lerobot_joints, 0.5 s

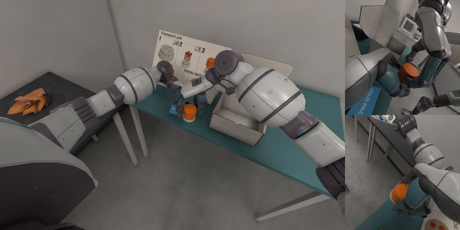R joints 71 12 -68 86 88 -77 -50, 578 200 132, -1 0 -100, -42 91 0, 49, tips 22 22 153, 34 91 155, 9 91 154. L joints 49 41 -41 73 120 -90 -22, 586 204 94, -75 -45 -47, -52 85 1, 43, tips 22 -15 153, 22 -102 155, 9 -54 93. Torso joints 549. Base. Head 29 50. Camera 121 37 673, 56 31 -77, 48 -88 0
{"right_j1.pos": 71.3, "right_j2.pos": 12.2, "right_j3.pos": -68.0, "right_j4.pos": 86.5, "right_j5.pos": 87.5, "right_j6.pos": -76.9, "right_j7.pos": -50.0, "right_grip.pos": 41, "right_thumb_x.pos": 22.0, "right_thumb_y.pos": 22.1, "right_thumb_z.pos": 153.3, "right_index_x.pos": 33.7, "right_index_y.pos": 91.4, "right_index_z.pos": 154.7, "right_middle_x.pos": 9.1, "right_middle_y.pos": 91.0, "right_middle_z.pos": 154.3, "left_j1.pos": 48.9, "left_j2.pos": 40.8, "left_j3.pos": -40.8, "left_j4.pos": 73.0, "left_j5.pos": 119.8, "left_j6.pos": -90.4, "left_j7.pos": -21.5, "left_grip.pos": 36, "left_thumb_x.pos": 21.5, "left_thumb_y.pos": -14.5, "left_thumb_z.pos": 153.4, "left_index_x.pos": 21.5, "left_index_y.pos": -101.6, "left_index_z.pos": 154.5, "left_middle_x.pos": 8.7, "left_middle_y.pos": -54.3, "left_middle_z.pos": 92.8, "t1.pos": 548.9, "forward.pos": 0.0, "left.pos": 0.0, "turn_left.pos": 0.0, "pan.pos": 28.8, "tilt.pos": 50.5}

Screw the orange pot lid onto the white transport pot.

{"right_j1.pos": 71.4, "right_j2.pos": 12.2, "right_j3.pos": -68.0, "right_j4.pos": 86.5, "right_j5.pos": 87.5, "right_j6.pos": -77.0, "right_j7.pos": -49.9, "right_grip.pos": 28, "right_thumb_x.pos": 24.7, "right_thumb_y.pos": 57.1, "right_thumb_z.pos": 144.3, "right_index_x.pos": 31.3, "right_index_y.pos": 71.8, "right_index_z.pos": 150.0, "right_middle_x.pos": 8.7, "right_middle_y.pos": 75.5, "right_middle_z.pos": 149.4, "left_j1.pos": 48.9, "left_j2.pos": 40.7, "left_j3.pos": -40.9, "left_j4.pos": 72.8, "left_j5.pos": 119.7, "left_j6.pos": -90.4, "left_j7.pos": -21.6, "left_grip.pos": 36, "left_thumb_x.pos": 21.2, "left_thumb_y.pos": -13.9, "left_thumb_z.pos": 153.4, "left_index_x.pos": 21.7, "left_index_y.pos": -101.8, "left_index_z.pos": 154.5, "left_middle_x.pos": 8.7, "left_middle_y.pos": -54.8, "left_middle_z.pos": 92.7, "t1.pos": 548.9, "forward.pos": 0.0, "left.pos": 0.0, "turn_left.pos": 0.0, "pan.pos": 28.8, "tilt.pos": 50.5}
